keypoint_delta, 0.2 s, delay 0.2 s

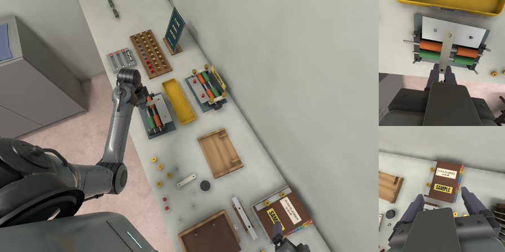R 337 700 -127, 38 82 43, 75 0 -66, 94. L -225 784 416, 0 100 -1, 37 -1 -93, 17. Base. Head 42 69. Camera 902, 0 93 36, 100 0 0

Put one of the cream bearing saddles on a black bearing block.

R500500500 L455507564493501518505501486 B500500500
